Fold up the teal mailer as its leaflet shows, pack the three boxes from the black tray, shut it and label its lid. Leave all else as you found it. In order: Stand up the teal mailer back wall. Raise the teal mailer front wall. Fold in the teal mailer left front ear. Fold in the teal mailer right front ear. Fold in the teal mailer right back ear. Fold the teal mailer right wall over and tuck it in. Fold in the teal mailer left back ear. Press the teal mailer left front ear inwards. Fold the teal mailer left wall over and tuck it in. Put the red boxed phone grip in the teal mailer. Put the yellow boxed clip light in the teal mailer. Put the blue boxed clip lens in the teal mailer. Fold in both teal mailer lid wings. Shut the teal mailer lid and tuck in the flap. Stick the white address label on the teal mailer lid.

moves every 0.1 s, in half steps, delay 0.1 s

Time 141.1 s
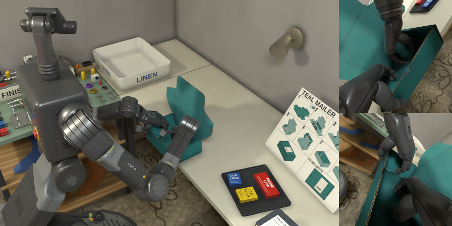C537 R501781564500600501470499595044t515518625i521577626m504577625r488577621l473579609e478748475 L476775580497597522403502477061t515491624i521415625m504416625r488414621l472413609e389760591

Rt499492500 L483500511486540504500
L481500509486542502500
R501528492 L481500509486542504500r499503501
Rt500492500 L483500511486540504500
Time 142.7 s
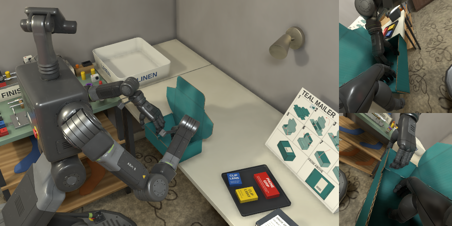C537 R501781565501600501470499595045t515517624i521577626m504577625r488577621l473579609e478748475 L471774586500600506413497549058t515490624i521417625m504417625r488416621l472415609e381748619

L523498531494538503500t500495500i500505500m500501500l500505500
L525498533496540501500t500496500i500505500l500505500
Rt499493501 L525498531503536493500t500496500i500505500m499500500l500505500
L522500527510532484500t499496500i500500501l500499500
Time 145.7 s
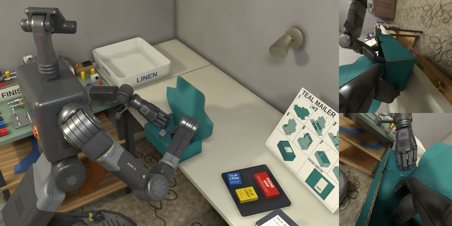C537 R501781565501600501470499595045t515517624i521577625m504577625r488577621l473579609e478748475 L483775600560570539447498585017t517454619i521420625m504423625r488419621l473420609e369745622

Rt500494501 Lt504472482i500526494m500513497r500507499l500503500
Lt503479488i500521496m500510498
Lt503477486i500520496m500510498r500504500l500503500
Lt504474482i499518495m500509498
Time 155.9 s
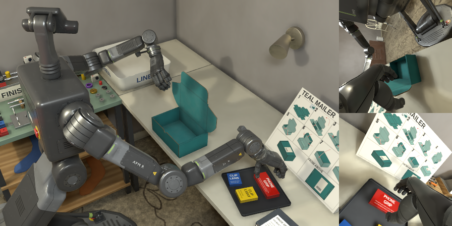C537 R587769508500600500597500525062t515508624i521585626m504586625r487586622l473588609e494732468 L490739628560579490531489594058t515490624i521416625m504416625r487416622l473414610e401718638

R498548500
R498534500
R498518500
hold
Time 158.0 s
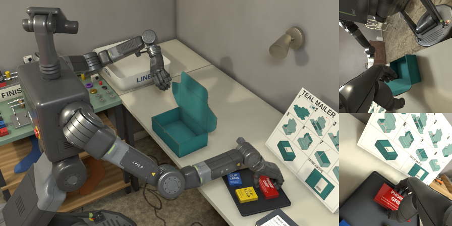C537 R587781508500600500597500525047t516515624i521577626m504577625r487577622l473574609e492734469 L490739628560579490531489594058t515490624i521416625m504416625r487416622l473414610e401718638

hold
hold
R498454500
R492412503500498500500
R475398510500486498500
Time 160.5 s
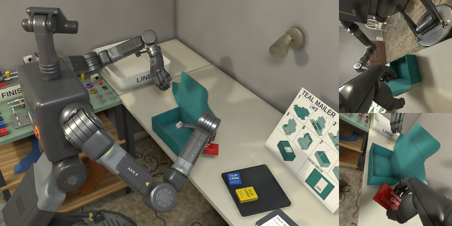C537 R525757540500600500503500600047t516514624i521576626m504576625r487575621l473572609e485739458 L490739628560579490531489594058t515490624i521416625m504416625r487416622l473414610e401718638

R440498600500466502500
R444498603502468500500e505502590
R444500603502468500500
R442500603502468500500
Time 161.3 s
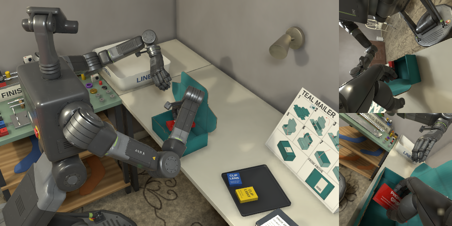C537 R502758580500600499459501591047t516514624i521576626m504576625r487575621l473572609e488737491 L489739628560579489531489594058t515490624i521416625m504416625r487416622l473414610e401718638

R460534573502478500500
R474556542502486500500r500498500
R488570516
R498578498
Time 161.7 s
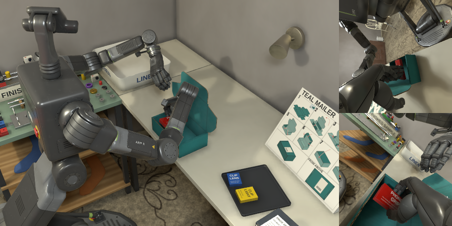C537 R496764592500600499447501585047t516514624i521576626m504576625r487575622l473572609e486733503 L489739628560579489531489594058t515490624i521416625m504416625r487416622l473414610e401718638

R499574496
R500558498
R500542498
R500520498
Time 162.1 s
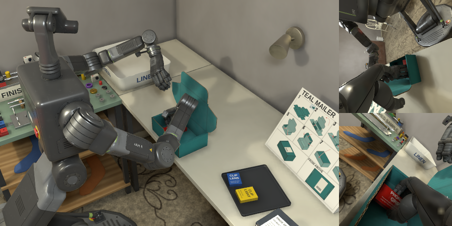C537 R495779593500600500447500585047t516514624i521576626m504576625r487575622l473572609e483737503 L490739628560579489531489594058t515490624i521416625m504416625r487416622l473414610e401718638

hold
hold
L500498498
hold
Rt500508499i500495499m500498499r500499500
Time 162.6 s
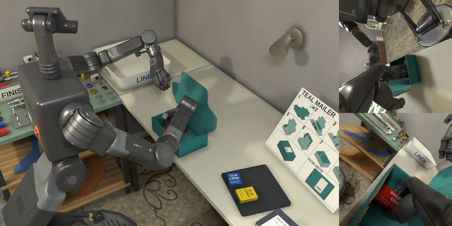C537 R495780593500600500447500585047t516514624i521576626m504576625r487575622l473572609e482738503 L489739628560579489531489594058t515490624i521416625m504416625r487416622l473414610e401718638

R501502496t500501500i500500501m500500501r500500501
R501500496t500499500i500501500m500501500r500501500l500501500
R501496496t500499500i500502500m500502500r500502500l500502500
R499476496t500498500i500502500m500502500r500503499l500503500
R499446496t500497500i500503500m500503500r500503500l500504500
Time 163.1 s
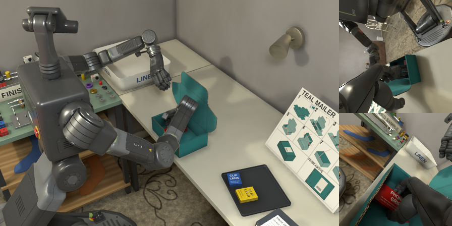C537 R496780593500600500447500585051t516512624i521578626m504578625r487577622l473573609e482738503 L489739628560579489531489594058t515490624i521416625m504416625r487416622l473414610e401718638

R499416496t500493500i500509500m500508500r500510500l500513500
R499398496t499495500m500508500r500510500l500514500
R511402480m500506500l500511499
R529424451500504500500
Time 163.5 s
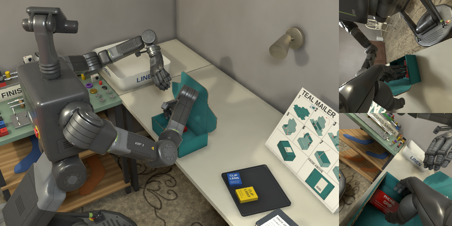C537 R496764592500600500447500585065t515506624i521586626m504585625r487587622l472588610e485735503 L489739628560579489531489594058t515490624i521416625m504416625r487416622l473414610e400718638

R545456421500506500500
R553480405500508502500t500501500
R556492399498508502500
R558496400498508500500
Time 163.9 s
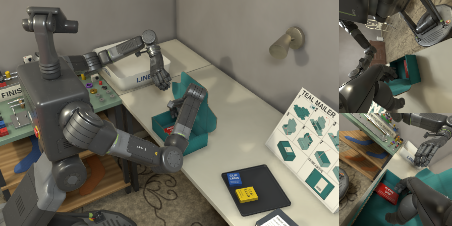C537 R504757578500600500451500587066t515506624i521587626m504587625r487588622l473586610e490733493 L489739628560579489531489594058t515490624i521416625m504416625r487416622l473414610e401718638

R558496402500506500500
R558498400500506500500
R560500400500508500500
R562502402500508500500
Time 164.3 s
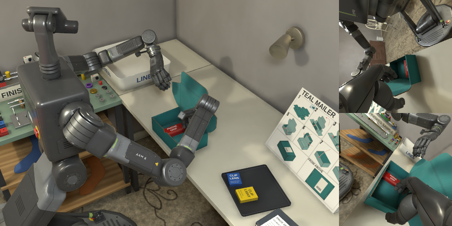C537 R516756559500600500455500589065t515507624i521587626m504587625r487588622l473586610e493734478 L489739628560579489531489594058t515490624i521416625m504416625r487416622l473414610e400718638

R565502406500510500500
R565504408498510500500
R568508409498510500500
R570508411500510500500
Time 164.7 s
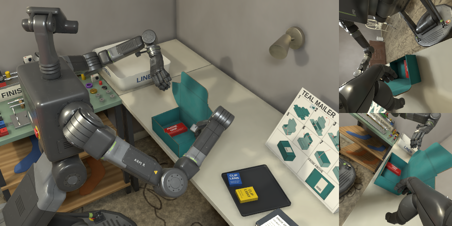C537 R529757540500600500461500592065t515507624i521587626m504587625r487588622l473586610e494732465 L489739628560579489531489594058t515490624i521416625m504416625r487416622l473414610e400718638

R570510411500510500500
R570510411500510500500
R570510411500510500500
R572508411500510498500
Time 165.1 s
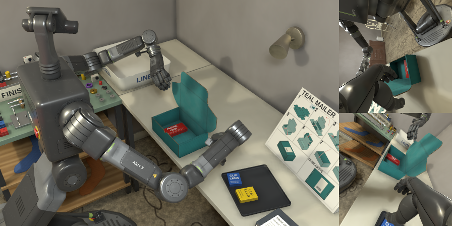C537 R543760523499600500467499594065t515507624i521587626m504587625r487588622l473586610e495728457 L490739628560579490531489594058t515490624i521416625m504416625r487416622l473414610e400718638

R570508413498510498500
R570508413498512498500
R570508413500512500500
R570510411500510500500
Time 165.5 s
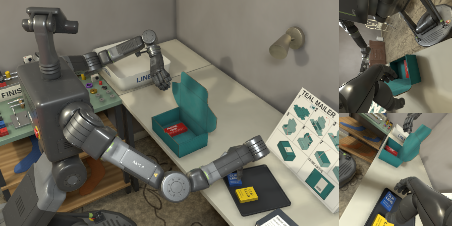C537 R557762506500600500474500597065t515507624i521587626m504587625r487588622l473586610e497723454 L490739628560579490531488594058t515490624i521416625m504416625r487416622l473414610e400718638

R554506429500508498500
R529502461
hold
hold
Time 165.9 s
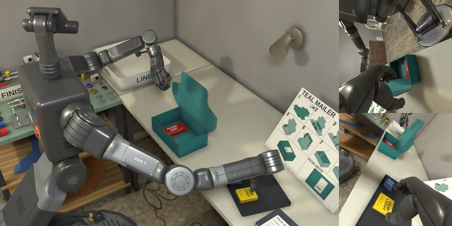C537 R566763495500600500479500598065t515507624i521587626m504587625r487588622l473586610e501717455 L490739627560579490531488594058t515490624i521416625m504416625r487416622l473414610e400718638

hold
hold
R500532500
R500564502500498500500
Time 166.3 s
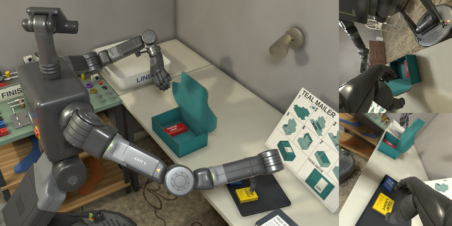C537 R566763495500600500478500598065t515507624i521587626m504587625r487588622l473586610e501717455 L490739628560579490531488594058t515490624i521416625m504416625r487416622l473414610e400718638

R498578502
R498564502
R498546500
R498532500
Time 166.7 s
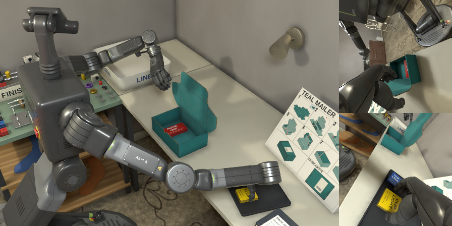C537 R566777495500600500478500597065t515507624i521587626m504587625r487588622l473586610e501719459 L490739628560579490531489594058t515490624i521416625m504416625r487416622l473414610e400718638

R498516500
hold
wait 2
Rt500505500i500497499m500495500r500495500l499500499
Rl499500499
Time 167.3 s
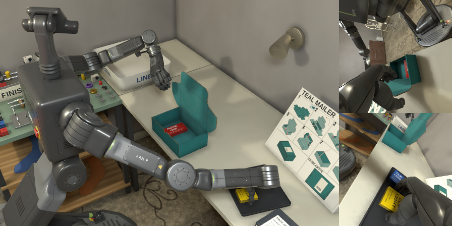C537 R566781495500600500478500597065t515507624i521587626m504587625r487588622l473586610e501719462 L490739628560579490531488594058t515490624i521416625m504416625r487416622l473414610e400718638

Rt500505500i500496500m500495500r500495500l499501499
Rt500504500i500495500m500495500r500495500
Rt500504500i500495500m500495500r500495500l499503498
Rt500499500i500495500m499500500r500495500l499504498
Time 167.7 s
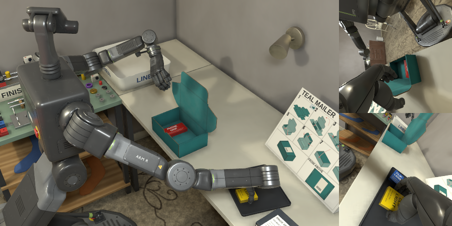C537 R566781495500600500478500597055t515512624i521582625m504581625r487582622l473583611e501719462 L490739628560579490531489594058t515490624i521416625m504416625r487416622l473414610e400718638

Ri500499500m500501500r500495500l499508498
Rt500506500i500498500m500499500
Rt500513499i500496500m500497500r500499500
Rt501517498i500493499m500495499r501497499l500502499
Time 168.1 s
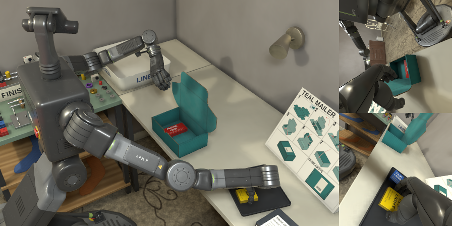C537 R566781495500600500478500597055t515510624i521579625m504580625r487578622l473588610e501719462 L490739628560579490531488594058t515490624i521416625m504416625r487416622l473414610e400718638

Rt500515498
Rt500515498i500491499m500494499l500499500
Rm500495499l500498501
hold
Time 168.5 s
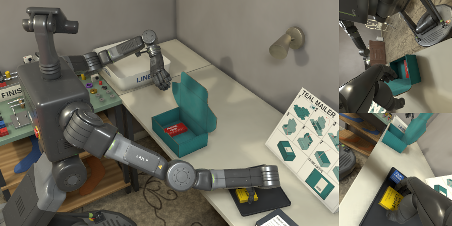C537 R566781495500600500478500597051t516513624i521579625m504579625r488578622l473590609e501719462 L490739628560579490531489594058t515490624i521416625m504416625r487416622l473414610e400718638

hold
R498452500t499515498r500497500l500501500
R493412507
R476398528500498500500
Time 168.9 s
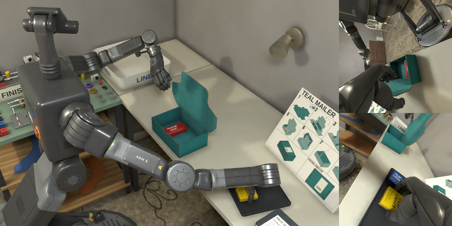C537 R566779496500600500478500597050t516513624i521579625m504579625r488578622l473588610e501719461 L490739628560579490531489594058t515490624i521416625m504416625r487416622l473414610e400718638

R451422554500494500500
R434452574500490500500
R426470586500490500500e483528492
R423482592500490502500
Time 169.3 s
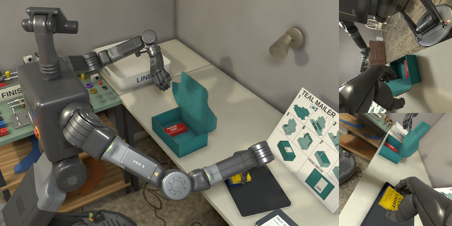C537 R558763506501600500473501596050t516513624i521579625m504579625r487578622l473589609e498722455 L489739628560579490531489594058t515490624i521416625m504416625r487416622l473414610e400718638

R421484593500490502500
R421484593500488502500
R421482593502488500500
R422482590502488500500
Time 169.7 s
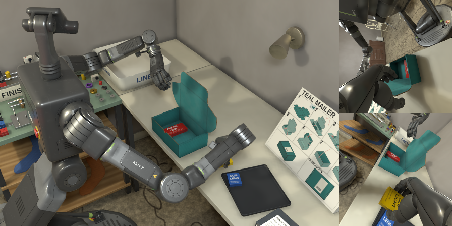C537 R543760524500600499466501594050t516513624i521579625m504579625r487578622l473589609e495727456 L490739628560579490531489594058t515490624i521416625m504416625r487416622l473414610e401718638

R424484590502490500500
R425486592500490502500
R427486594500488502500
R431490595500488500500
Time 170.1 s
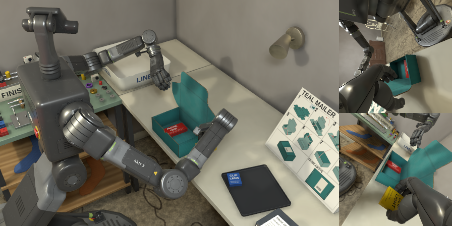C537 R528758542500600500460500592050t516513624i521579625m504579625r487578622l473589609e494731464 L489739628560579490531489594058t515490624i521416625m504416625r487416622l473414610e401718638

R434494599500488500500
R438498602500488500500
R442502601502486500500
R449518592502488500500
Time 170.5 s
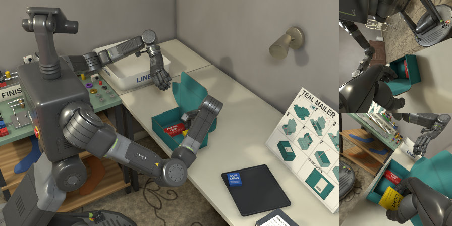C537 R516757561500600499452501588050t516513624i521579625m504579625r487578622l473589609e494733477 L489739628560579490531489594058t515490624i521416625m504416625r487416622l473414610e401718638

R456534575502490500500
R472558546
R488572518
R498578500
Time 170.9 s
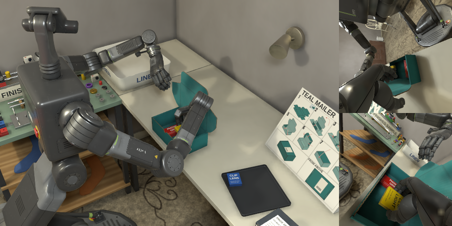C537 R509765575500600500447500585050t516513624i521579625m504579625r487578622l473589609e491734489 L489739628560579489531489594058t515490624i521416625m504416625r487416622l473414610e400718638

R499574496
R499560496
R500542498
R500520498
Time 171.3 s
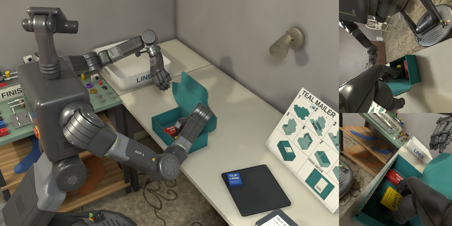C537 R509779574500600500447500585050t516513624i521579625m504579625r487578622l473589609e487738489 L489739628560579489531489594058t515490624i521416625m504416625r487416622l473414610e400718638

hold
R500498498
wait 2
Rt499507500i500496500m500498500r500498500
R500494498t501500500i500499500m500499500r500499500l500501500
R500492498t500499500i500501500m500501500r500501500
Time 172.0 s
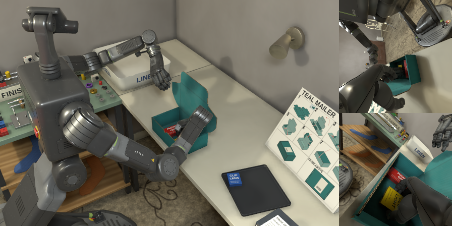C537 R509781574500600500447500585051t516513624i521579625m504579625r487578622l473589609e486739489 L489739628560579489531489594058t515490624i521416625m504416625r487416622l473414610e400718638

R500486498t500499500i500502500m500502500r500502500l500502499
R498462498t500499500i500503500m500503500r500503500l500502499
R500432498t500498500i500503500m500503500r500503500l500503499
R500404498t499493500i500508500m500509500r500510500l500507498
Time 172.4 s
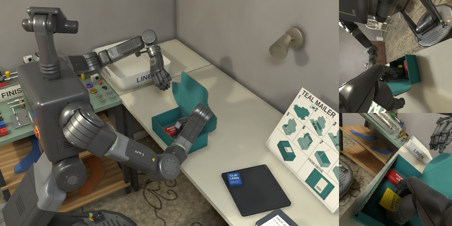C537 R509776574500600500447500585056t516510625i521582625m504581625r487580622l472591609e487738489 L489739628560579489531489594058t515490624i521416625m504416625r487416622l473414610e400718638

R503396490t499494500
R517412463500506500500l500503499
R535440432498512500500l500501500
R547472408498518500500l500499500
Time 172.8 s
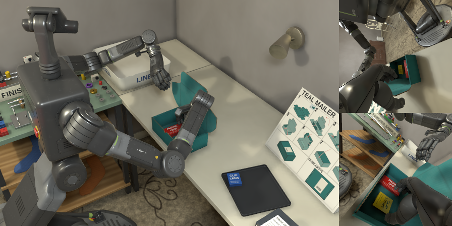C537 R511759571500600500449500586070t515504625i521589625m504589625r487589622l472596607e492734488 L489739628560579489531489594058t515490624i521416625m504416625r487416622l473414610e400718638

R552488399500518500500l500497501
R558498397500520500500l500498501
R560502402500520502500l499500500
R568506409500522502500
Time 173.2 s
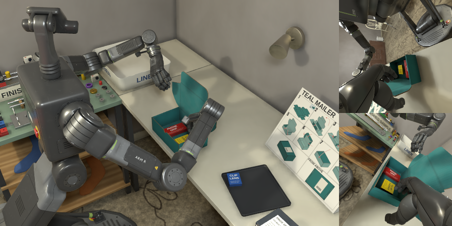C537 R520757554501600500459500591070t515504625i521589625m504589625r487590622l473590609e493733473 L489739628560579489531489594058t515490624i521416625m504416625r487416622l473414610e400718638

R572512413500522500500
R575514416500522498500
R577514416500522500500
R577514418500522500500
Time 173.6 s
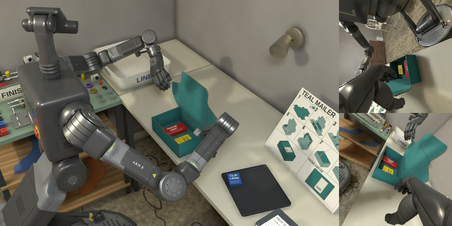C537 R536759535500600500475500597070t515504625i521589625m504589625r487590622l472592608e493732461 L489739628560579489531489594058t515490624i521416625m504416625r487416622l473414610e400718638

R577514420498522500500
R577516420498522498500
R574512424500520498500
R549508448500514498500
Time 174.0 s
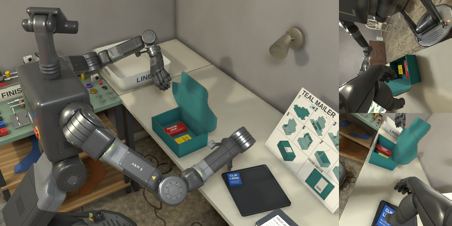C537 R551762520500600500489500599070t515504625i521589625m504589625r487590622l472592608e494729455 L490739628560579490531489594058t515490624i521416625m504416625r487416622l473414610e401718638

hold
hold
hold
hold
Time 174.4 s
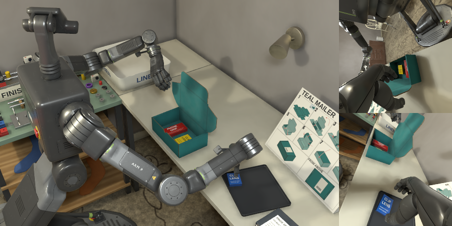C537 R556763515500600500494500600070t515504625i521589625m504589625r487590622l472592608e495727454 L490739628560579490531489594058t515490624i521416625m504416625r487416622l473414610e401718638

R498498498
R498504498
R500530500500498500500
R501560504
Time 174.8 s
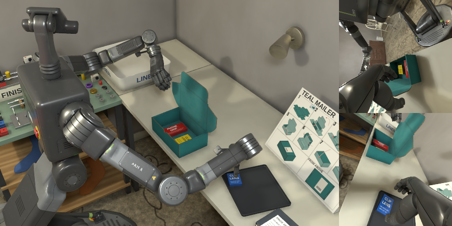C537 R556764515500600500494500600070t515504625i521589625m504589625r487590622l472592608e495727454 L490739628560579490531488594058t515490624i521416625m504416625r487416622l473414610e401718638

R501570504
R500560502500498500500
R500540500
R498526500
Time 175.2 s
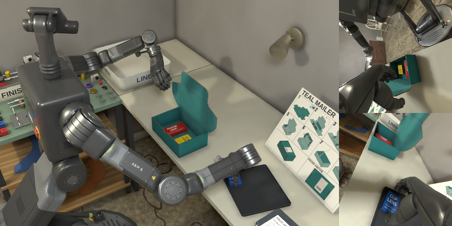C537 R556777515500600500492500600070t515504625i521589625m504589625r487590622l472592608e493730457 L490739628560579490531489594058t515490624i521416625m504416625r487416622l473414610e401718638

hold
R498504498
R499498494
R498498488
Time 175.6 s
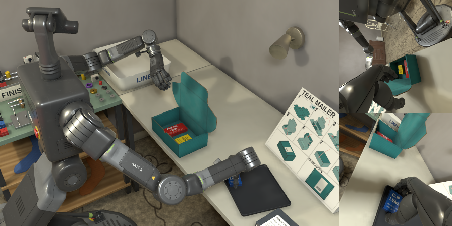C537 R556779515500600500492500600070t515504625i521589625m504589625r487590622l472592608e493731458 L490739628560579490531488594058t515490624i521416625m504416625r487416622l473414610e401718638

R500500488
R499504490
R499508494
R499510496
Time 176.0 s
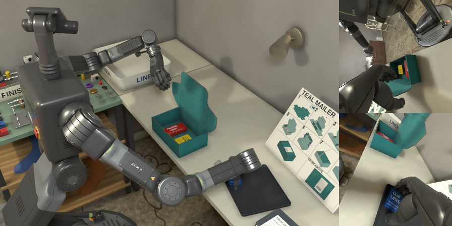C537 R556779514500600500492500600071t515504625i521591625m504590625r487590622l472592608e493731457 L489739628560579490531489594058t515490624i521416625m504416625r487416622l473414610e400718638

R498510498
R498510498i500496501
hold
Ri499496501
Ri499495500
Rt500504500m500495500r500496500l500492501
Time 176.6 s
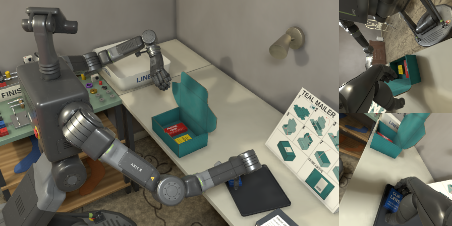C537 R556779514500600502492498600071t515504625i521591626m504590625r487590622l472592608e493731457 L489739628560579489531489594058t515490624i521416625m504416625r487416622l473414610e401718638

Ri500495500
Rt500504500i500494500m500495500r500496500l500493500
Rt500504500i500493500m500495500r500495500l500495500
Rt500504500m500495500r500495500l500495500
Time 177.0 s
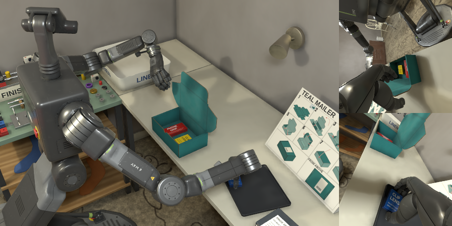C537 R556779514500600502492498600065t515507625i521590625m504585625r487586622l472583609e493731457 L489739628560579489531489594058t515490624i521416625m504416625r487416622l473414610e401718638

Rt500504500i500493501m500495500r500495500l500494500
Rt500499500i500492501m500500499r500495500l500495500
Rr500495500l500495500
Ri500494500m500501500r500495500l500495500
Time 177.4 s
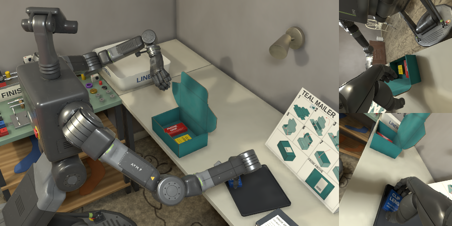C537 R556779514500600502492498600062t515509625i521590625m504582625r487579622l472576609e493731457 L489739628560579489531489594058t515490624i521416625m504416625r487416622l473414610e401718638

Rr500500499l500495500
Rl500495500
Ri500493501r500501500l500495500
Rl500495500
